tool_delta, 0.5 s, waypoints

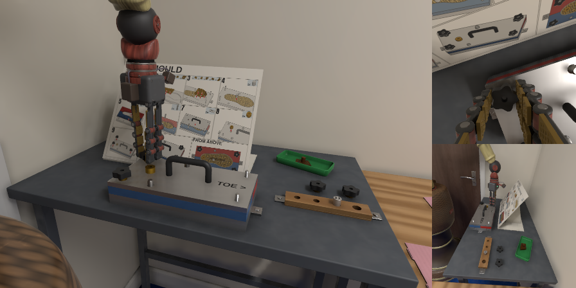R -158 242 588, 0 100 0, 84 0 -54, 33. Camera 320, 1 35 94, 100 -3 0

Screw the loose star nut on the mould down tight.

R500501501500500599490
